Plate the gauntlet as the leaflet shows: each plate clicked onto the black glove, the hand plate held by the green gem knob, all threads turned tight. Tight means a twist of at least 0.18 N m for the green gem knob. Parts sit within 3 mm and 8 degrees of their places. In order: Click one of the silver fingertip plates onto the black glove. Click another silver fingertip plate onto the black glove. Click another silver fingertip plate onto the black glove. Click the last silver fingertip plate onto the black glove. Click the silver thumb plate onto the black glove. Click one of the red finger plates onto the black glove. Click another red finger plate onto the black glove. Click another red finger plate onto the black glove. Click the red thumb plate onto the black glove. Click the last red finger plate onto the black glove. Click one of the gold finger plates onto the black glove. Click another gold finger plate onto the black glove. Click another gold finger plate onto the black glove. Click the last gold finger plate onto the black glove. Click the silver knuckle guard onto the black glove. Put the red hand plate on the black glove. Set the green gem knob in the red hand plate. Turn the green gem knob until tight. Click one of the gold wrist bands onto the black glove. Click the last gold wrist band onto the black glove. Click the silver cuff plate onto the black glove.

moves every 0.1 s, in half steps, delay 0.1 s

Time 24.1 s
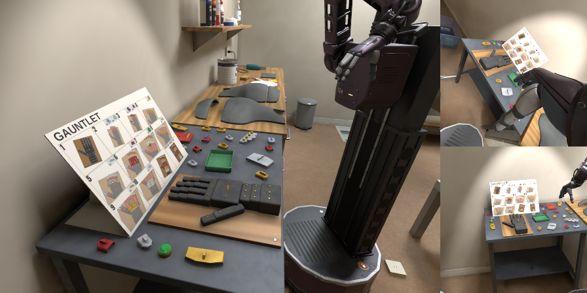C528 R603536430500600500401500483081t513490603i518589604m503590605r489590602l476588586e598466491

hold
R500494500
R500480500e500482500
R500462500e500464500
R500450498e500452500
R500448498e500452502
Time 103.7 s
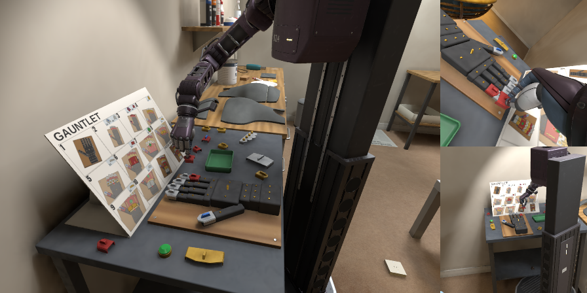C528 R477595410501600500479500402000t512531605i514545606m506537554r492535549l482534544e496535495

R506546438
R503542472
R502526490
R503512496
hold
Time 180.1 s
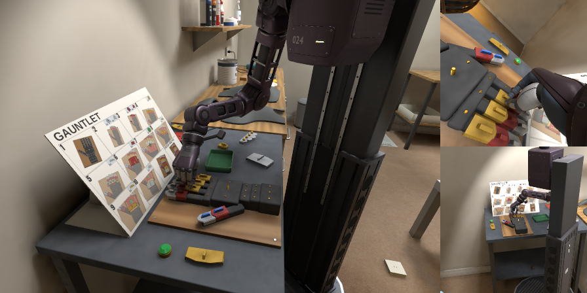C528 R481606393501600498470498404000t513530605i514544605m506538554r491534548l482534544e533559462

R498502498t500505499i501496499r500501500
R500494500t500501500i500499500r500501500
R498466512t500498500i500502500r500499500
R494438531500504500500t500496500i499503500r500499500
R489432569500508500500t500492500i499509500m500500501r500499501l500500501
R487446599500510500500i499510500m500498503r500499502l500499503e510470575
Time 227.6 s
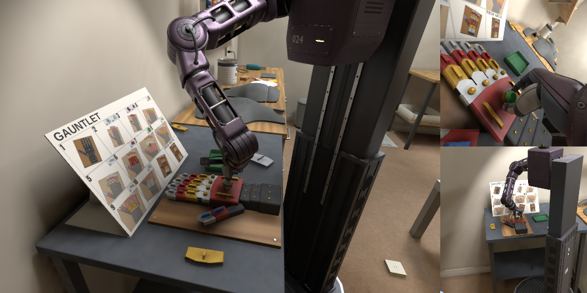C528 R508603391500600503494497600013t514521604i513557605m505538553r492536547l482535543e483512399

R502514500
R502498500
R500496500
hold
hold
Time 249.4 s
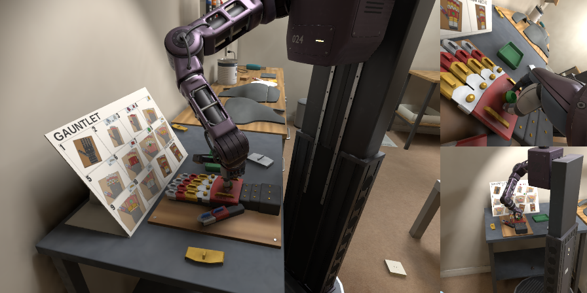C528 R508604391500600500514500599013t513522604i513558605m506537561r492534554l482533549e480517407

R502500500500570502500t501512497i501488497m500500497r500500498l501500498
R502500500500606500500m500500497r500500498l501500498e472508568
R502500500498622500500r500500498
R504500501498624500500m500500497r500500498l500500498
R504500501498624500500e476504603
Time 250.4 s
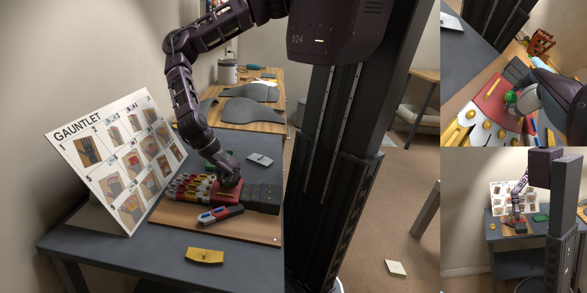C528 R508604391499600500591501460013t511522604i513557605m506537554r492534549l482533544e472518446

R506500499498604500500e525522591
R508500500498598498500e556556609
R506500499498600500500t503513497i501490498r500501499l500501499e589580617
R506500499498606502500
R507500497500614502500
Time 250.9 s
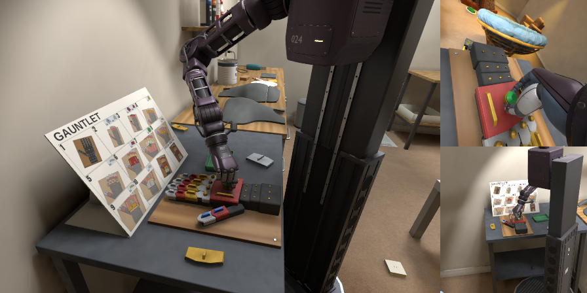C528 R508604391501600500528500404013t510521604i512557605m506538552r492535548l482535543e486531470

R505500497500620502500
R503500496499624504500t505512497r499501499
R502500498499626504500e650582503
R502500498499626504500
R503498496499626504500e670572444
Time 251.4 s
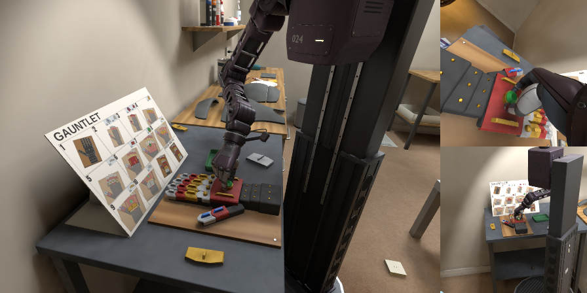C528 R508604391501600500441500419013t512522604i512558605m506538552r491536547l482535543e513547477

R503498494499628504500e709560409
R503498494500628502500e729538370
R504500499502602500500e675512375
R504500499504556501500
hold
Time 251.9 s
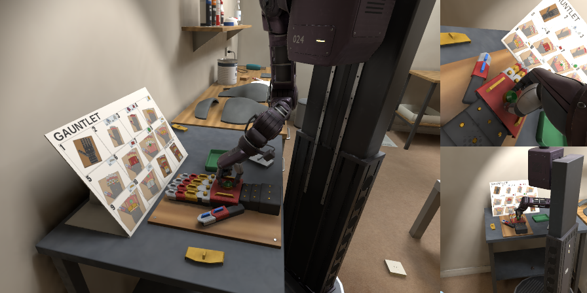C528 R508604391499600499400499501012t512523604i512559606m506538552r491536547l482535543e558559455

R502500500502504500500
Ri502487496
Rt501508498i502490497
R501500496t499503499i500497499
R500498498500492498500t499499500i500501500
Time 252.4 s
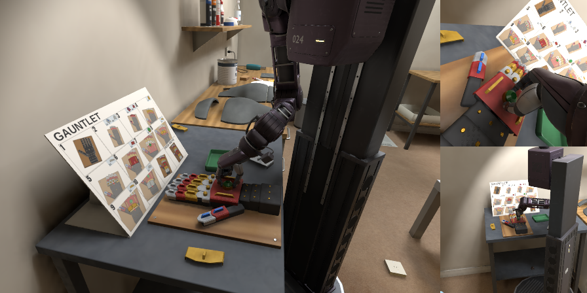C528 R508604391499600500400499505013t514523604i513559605m506538552r491536547l482535543e561558452

R498498498500452498500t499497500i499503500e486496538
R498500498500408498500t500495500i500505500
R498500498500382500500t499494500m500499504r500499503l500500502
R498500500500376500500i501502500m500500505l500499503
R498500498500374500500i501500500m500500506r500498506l501498505e325460592
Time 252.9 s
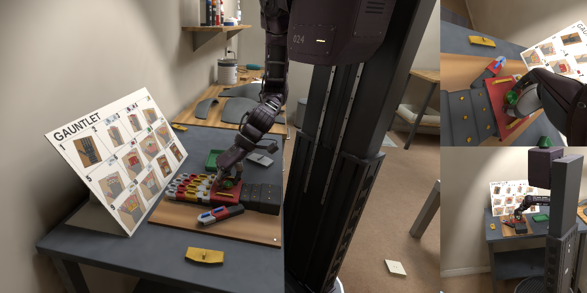C528 R508604390500600500414500448021t513517604i512564605m506537555r491535548l482535544e551557465

R500500498500374498500i500499500m500500505r500499504l500499503
R500500498500374498500i500499500m500500504r500500503l500500502
R500498500499374496500m500500503r500500502l500500501
R498498502499376496500l501500501
R496498501500376498500r500500502l500500501
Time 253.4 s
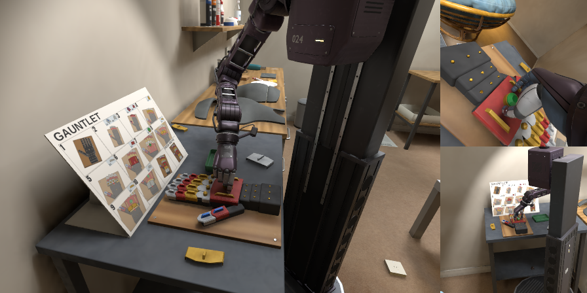C528 R509604390499600501503501400022t512515604i513563605m506537562r491534554l482533548e509545477

R496500501500378498500l500500501e388440429
R498498500500376498500
R500498498501376496500
R500496498500374498500l501500501
R502498498500372498500e470492392
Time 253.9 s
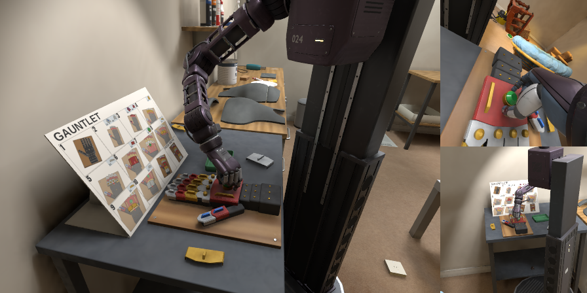C528 R508604391499600501587501451022t512515604i513563605m506537562r491534555l482533549e484532461

R503498496500372498500e472482382
R503498496500372498500e469462366
R500498498502374498500e473442356
R500498500502374500500e483430348
R498498500502374502500e503432352
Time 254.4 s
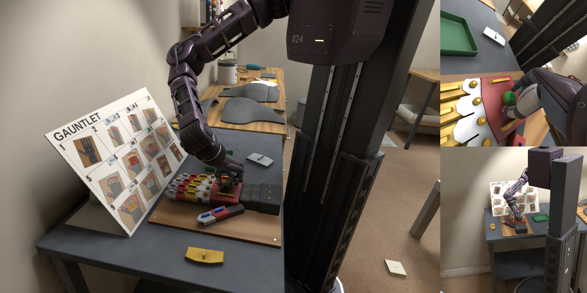C528 R509604391501600500585500552022t512515604i513563605m506537562r491534555l482533550e477526432

R498498500502374502500e521450374
R498496500502382500500
R500498500502420500500
hold
hold
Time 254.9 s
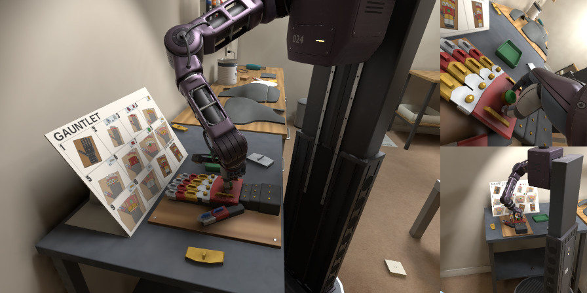C528 R508604390500600500515500599022t512515604i513563605m506537562r491534555l482533550e480516406

hold
hold
Rt500505500i500495500
hold
Ri500495500
Rt500503500i500495500
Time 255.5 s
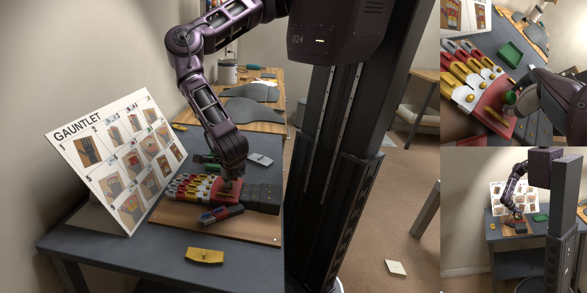C528 R508604391500600500515500599017t512519604i513560605m506537562r491534555l482533550e480516406

Rt500503500i500499500
Rt500499500i500498500
Rt501504499i501494498r500500499l500500499
Rt501509498i501489497m500500497r500500497l500500498
Rt501511498i502487497
Rl501500498
R502498498500524500500m500500497r500500498l501500498e494500509
R502498500500568500500r500500498
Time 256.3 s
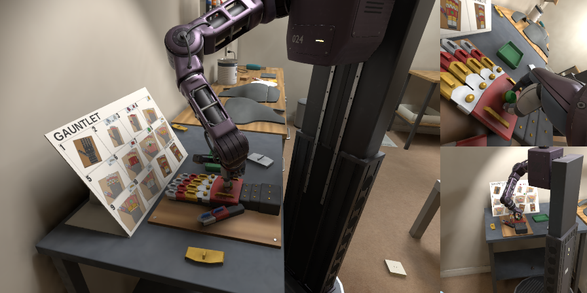C528 R508604391500600500515500599013t513521604i513557605m506537559r491534553l482533548e480516406

R500500500500606500500t501510497m500500497r500500498l500500498e470506568
R500500500500622500500m500500497r500500498l500500498
R500500500500626500500
R502500500500626500500m500500498r500501498l500500498e474504603
R502498500498624500500
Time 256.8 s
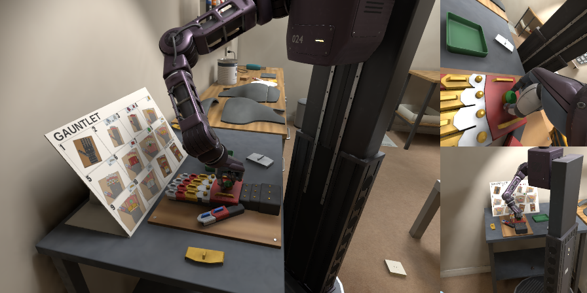C528 R508604391500600500592500540013t511521604i514557605m506537554r492534550l482533545e473518426

R500498500498624500500t503511498m500501498r500501498l500501499e484496605
R500500500500622500500
R500500500500616500500
R502500502500608502500
R504500503498596500500e507500567
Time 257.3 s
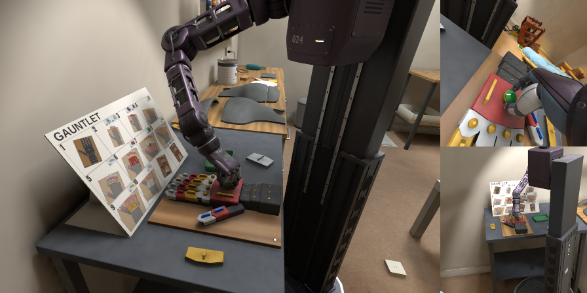C528 R508604391499600501584501445013t512522604i513558606m506538552r492535548l482534543e471516447

R506498501498584498500e533536590
R506498501498580498500
R506500501500590500500
R506500501500604502500
R504500501499614504500t505511497i501489497r500501499l500501499
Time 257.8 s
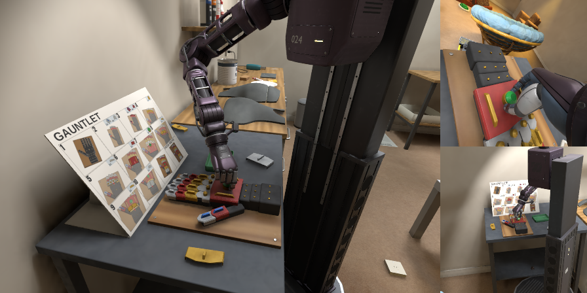C528 R508604391501600500523500403014t511521604i513557605m506538552r492535548l482534543e486531470

R504500501499622504500
R502500500499626504500
R504498501500628502500e646582496
R504498499500626502500
R505498497500626502500e671572438
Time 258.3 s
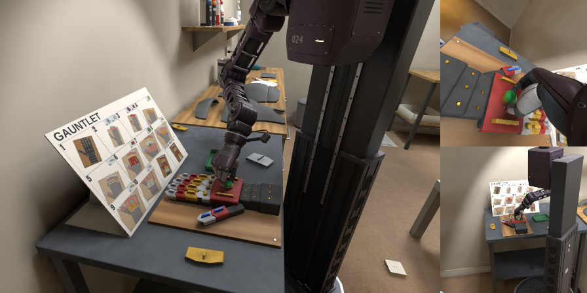C528 R508604391501600500428500430014t514522604i513557606m506538552r492536547l482535542e520551475

R503498496500624502500e708560408
R503498496502622502500e722536374
R506498499504590503500e667510388
R506498499504546501500
hold
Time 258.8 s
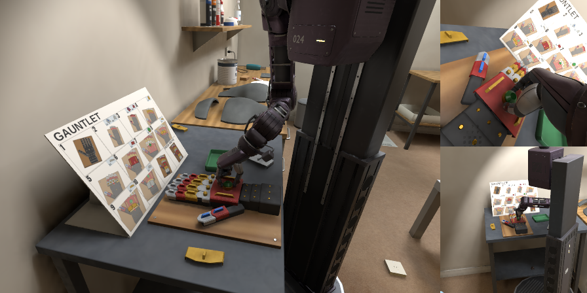C528 R508604391500600500400500504013t514523604i513558606m506538552r492536547l482535542e559559453

Rt501508498
R502498498
hold
Rt500508498i501488497
R501498496t500504499i500494499
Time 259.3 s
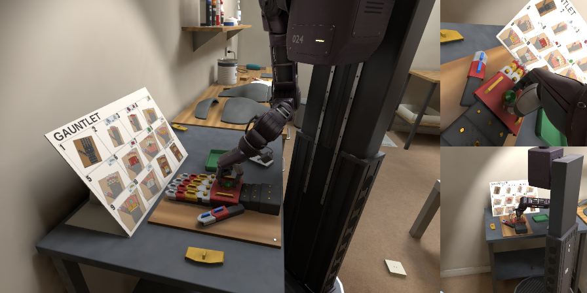C528 R508604391500600500400500505013t514522604i513558606m506538552r492536547l482535542e559559453

R501498496500498500500t500499500i500501500
R501498496500466500500t501497500i501503500e502496523
R501498496500422500500t501496500i501504500
R498500498500388500500t500496500i500504500
R498500500500376500500t500498500
R498500500500374500500t499498500m500499504r500498502l500499501
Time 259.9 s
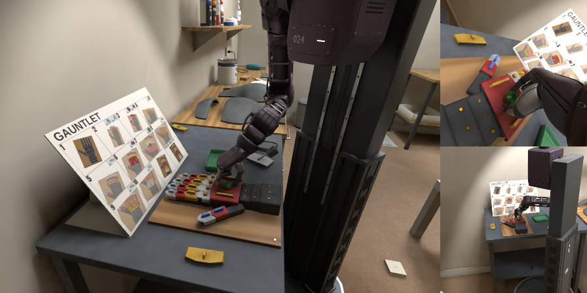C528 R509604390499600500407500463020t514518604i513563606m506538552r492536547l482535542e553558463

R500500498500374498500m500499505r500498505l501498505e314448574
R501500496500374498500m500500505r500498505l500499503
R500500500500374498500t499499501i500499500m499500505r500500503l500500504
R500500502501376496500m499500504r500500502l500499503
R497500504501376496500t499500500m500499504r500500502l501499503
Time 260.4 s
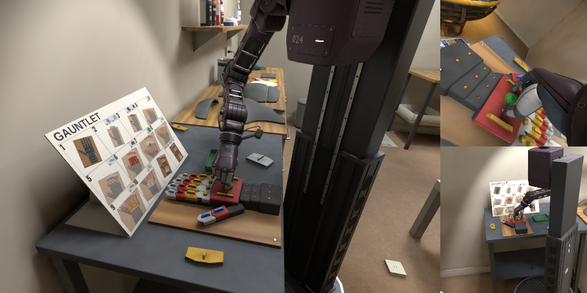C528 R509604390498600500486500401022t514516604i513564606m506537558r492534552l482534546e511546478

R496500501500376498500m500500502
R496498501500376498500m500500501r500500502l500500501e408450419
R498498500502374498500l500500501
R502498498503376496500
R502498498500374498500
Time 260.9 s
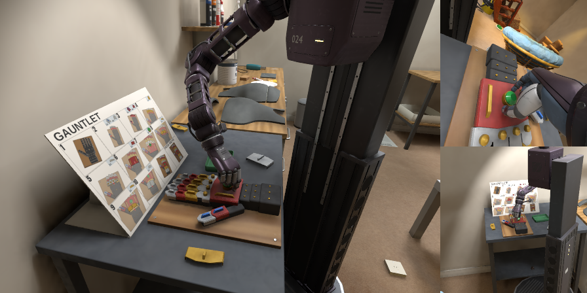C528 R508604391498600500585501447021t513516604i513563606m505537562r492534555l482533550e482532457

R502498498500374498500e473486387
R502498498502374498500e469466370
R500498498502374500500e470444353
R498498498502374500500e483434350
R498498502504374503500e501440358
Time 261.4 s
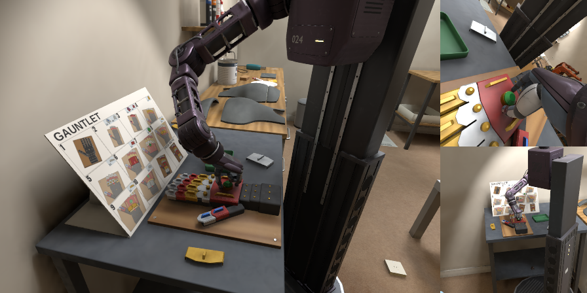C528 R509604390500600499593500537022t513516604i513563606m505537562r492534555l482533550e476526434

R498498502504408503500
R500496502502452500500
R500498502502486500500e503492484
hold
R500500498
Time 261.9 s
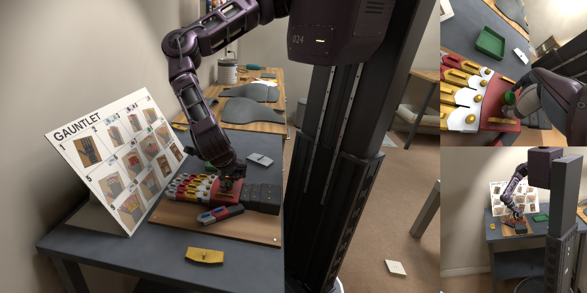C528 R508604391500600500553500585022t513516604i513563606m505537562r492534555l482533550e477518414

hold
Rt500505500i500494499
hold
Ri500494500
Rt500504500i500501500
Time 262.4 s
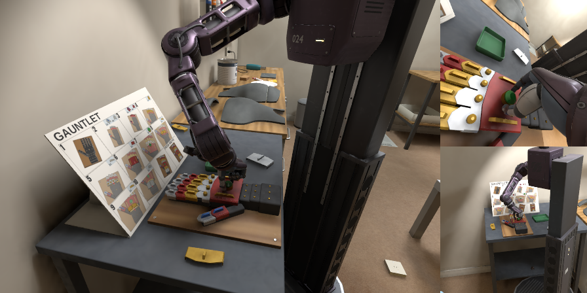C528 R508604390500600500553500585016t513519604i513559605m505537562r492534555l482533550e477518414

Ri500496499
Rt501511497i502488497m500500498r500500498l500500498
Rt502518494i503481494m500500497
Rt502519494i503481494r500500497l501500498
R502500500500514500500t501520494i502480494m500500497l501501498
R502500500500554500500r500500498
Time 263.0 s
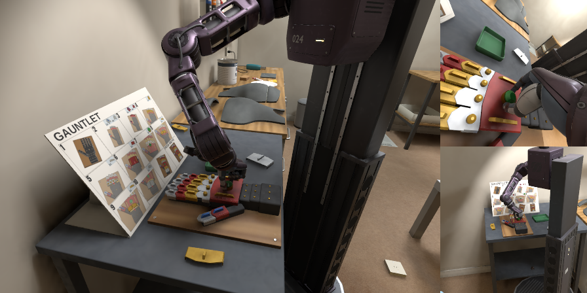C528 R508604390500600500556500583012t513522604i513557605m505537559r492534552l483533548e477518414

R502498500500594500500m500500497r500500498l500500498
R502500500500618500500t502520494r500500498l500500498e476504593
R502500500500622500500
R502500498500622502500m500500498r500500498l500500498
R502500498498622502500e490496602
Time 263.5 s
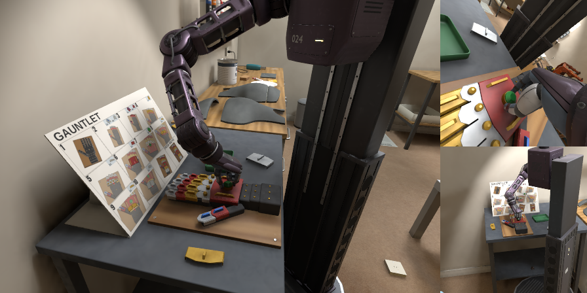C528 R508604391500600501600500507012t511521604i512556605m505537555r492534550l482533545e472519435

R502500498498618502500
R500500500498614500500t504520494m500501498r500501499l500501499
R502500500498606500500e509504577
R506500499498594498500e537536593
R504498499498576500500
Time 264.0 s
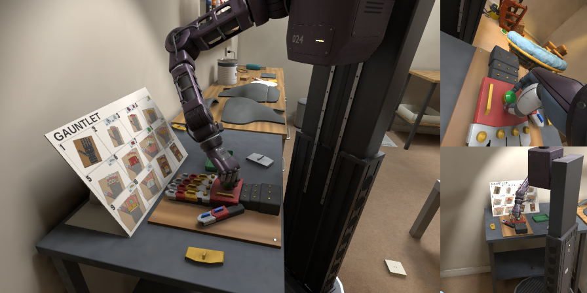C528 R508604390500600500566500425013t511521604i512555605m505538553r492534548l482534543e474520456

R502498500500544500500i503483494r499501499l500501499
R502500498500516502500t506521493
hold
hold
R502500498500514500500
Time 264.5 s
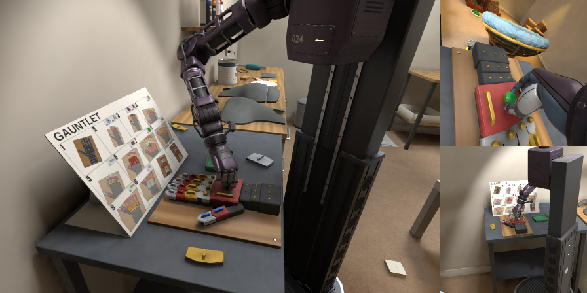C528 R508604390500600500549500413013t510521604i513556605m505538553r491535547l482535542e479525463

R502500498500530500500t508527490i504477490r500501500
R502500500500540502500t508529489i504475490
R502500500500542502500i503475489
R504500501500542500500
R502498498500542500500
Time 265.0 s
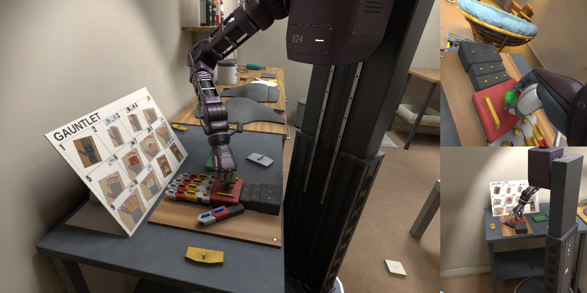C528 R508604390501600500522500402013t510521604i512555605m505538553r491536547l482535542e488532471

R500500500500542502500
R500500500500542502500t510529488
R500500500500542502500
R500498498502542500500
R500498498502544500500
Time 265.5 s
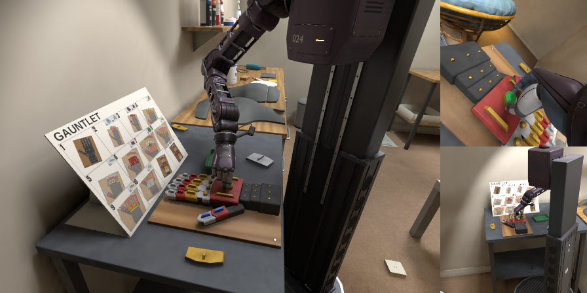C528 R508604390500600500488500401012t509522604i512555605m505538553r491536547l482535542e499539476

R500500500500542500500
R500500500500532502500
R500500500500522502500t513529488
R500498500500516502500
R500498500500516500500
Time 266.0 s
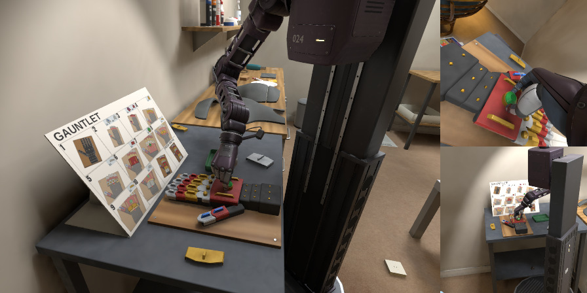C528 R508604390500600499464499407012t508522604i512555605m505538553r491536547l482535542e508544477

R500500500502516500500
R500500500502516500500t515529488i505476490
R502500500500494500500
hold
hold
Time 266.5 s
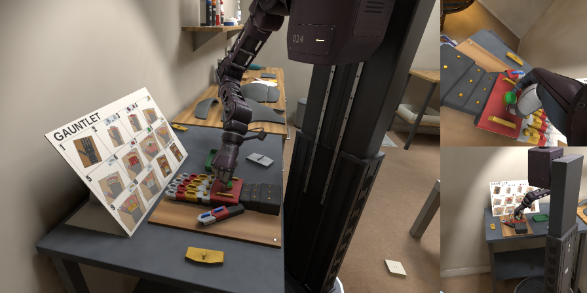C528 R508604390500600499461499408012t509522604i512556605m505538553r491536547l482535542e510545477

R502500498
R502500498500502500500
Rt508515496i502487496
Rt500501500i500500501
Rt500498500i500502500
Rt501496500i500504500
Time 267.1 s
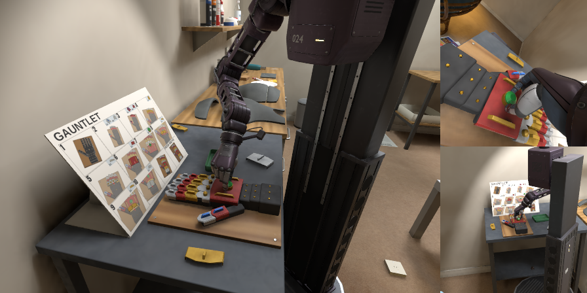C528 R508604391500600499462499407014t508521604i513557606m505538553r491536547l482535542e508544478

Rt502489500i500510500m500499502r500500501l500500501
Rt503489500i500512500m500499506r500497503l500498504
Rt503493500i500506500m500499507r500498505l500499503
Rt502499500m500499506r500499503l501498505
Rm500500504r500500502
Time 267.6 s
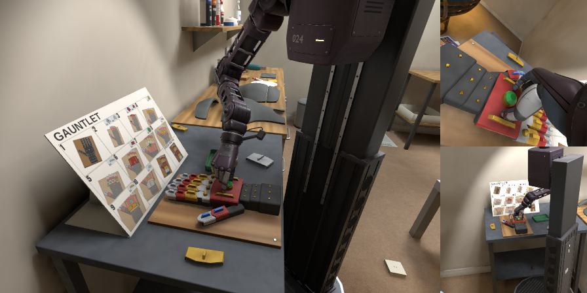C528 R508604391500600499462499408030t512510604i512569605m505536559r492534551l481534546e509544478

Rr500500502l501499503
R500496498
R500488498m500500501r500500502l500500501
R500482498r500500502l500500501
R500476498
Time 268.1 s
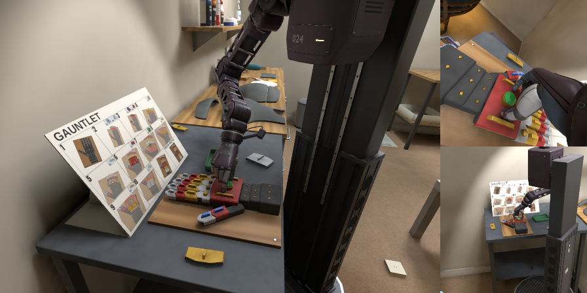C528 R508602390500600499462499408028t512511604i513568605m505536562r492534554l482533550e508544478

R500476498
R500478498r500500501
R502486500
hold
hold
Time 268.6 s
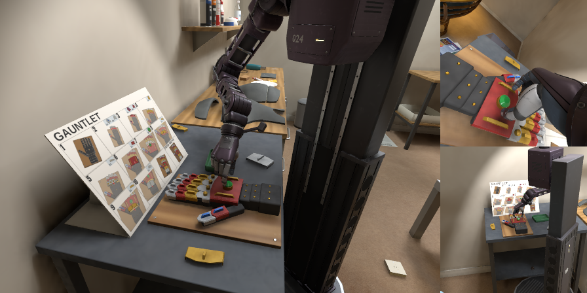C528 R508598391500600499462499408028t512511604i513568605m505536562r492534555l482533550e507543478

hold
hold
hold
R499500496
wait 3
R492484470499518494500t500506500i500494500
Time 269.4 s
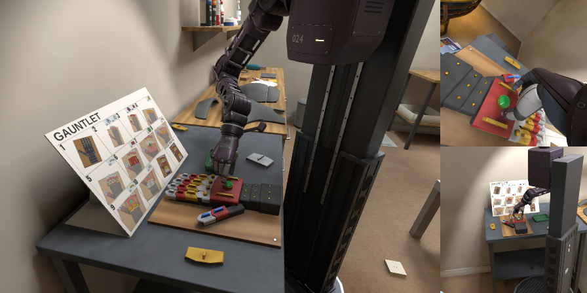C528 R508598390500600499462499408028t512511604i513568605m505536562r492534555l482533550e507543478

R479470439499538485500t500503500i500497500
R471470409498552477500t501512499i501488498m500500499r500500499l500500499
R469482398501556474500t500504500i500495500m500501500r500501500l500501500
R469494390503556474500t500503500i500496500r500500501l501500500e512542374
R470500392505556476500t500502501i500498501m500500501r500500501l500500501e513532370
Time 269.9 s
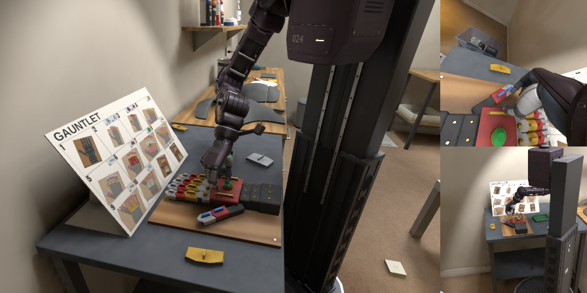C528 R502593370518598496430509430016t513519604i513559605m505537562r492534555l482533550e510553457

R475502411505548485500i500497500e511518390
R483502431504538493500t500501500e486498416
R489500443503530496500t501513496i502486496m500500498r500500498l500500498e414454430
R488502447504530499500t500501500i499500500m500500499r500500499l501500500e374420424
R481510449508538502500i499503501m500500501e369392397
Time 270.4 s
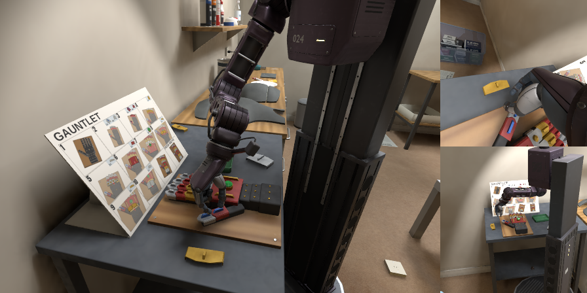C528 R498593352524597492412518456003t513527603i514549604m505537561r492534555l482533549e498548434

R478518445509548506500m500500501r500500501l500500501e403382369
R480526447512554513500e452388352
R486542458517558520500e506408344
R494554476518556522500e550442359
R500550488516544522500e570476393
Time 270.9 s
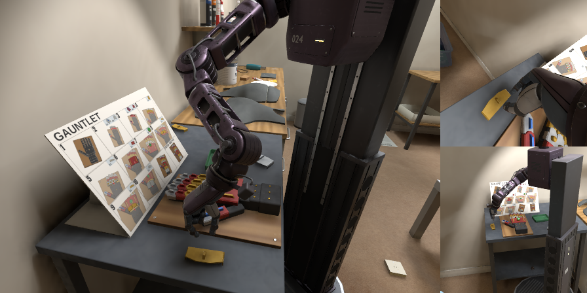C528 R493601342511599494401511496011t513522605i513556606m505537562r492534556l482533550e487528406

R505536493511530518500e568500432
R507522497508516512500e548508463
R506512499
hold
R502500500500500500500
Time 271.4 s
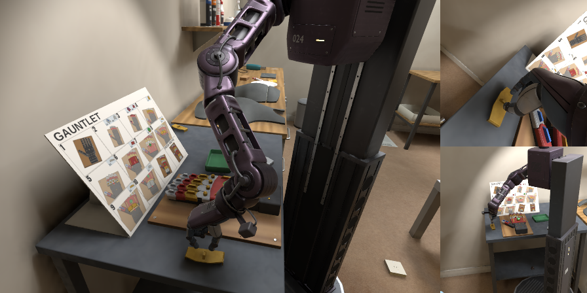C528 R494608341500600500401500515011t513522605i513556606m505537562r492534556l482533550e500525390

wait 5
R502500502
hold
hold
hold
R502514500t500506500i501494500
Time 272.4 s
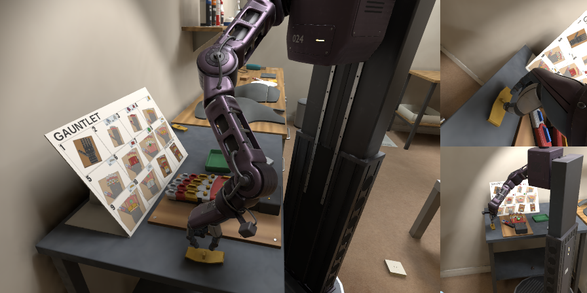C528 R494608341500600500401500515011t513522605i513556606m505537562r492534556l482533550e500526390

R502528500e522526504
R504532501t500506500i501494500e527532505
R504522501t500505500i500494500e519524506
Rt500505500i500494500e510514502
Rt500505500i501494500
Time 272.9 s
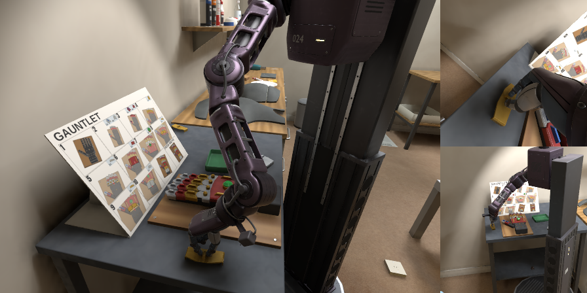C528 R494613341500600500401500515000t513530605i513548606m505537562r492534556l482533550e504530391

Rt500502499i501496499
Rt500506498i501492497m500500499r500500499l500500499
Rt501508497i501492497m500500497r500500497l501500498
Rt501510497i501494498
Rt501509497i501496498m500500497l501500498
